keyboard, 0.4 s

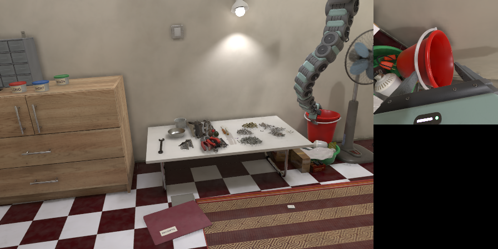R 946 729 2022, 57 51 65, 34 -86 38, 110. Base. Camera 1065, -2 34 94, 100 6 0

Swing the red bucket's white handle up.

> a1 r19 s1
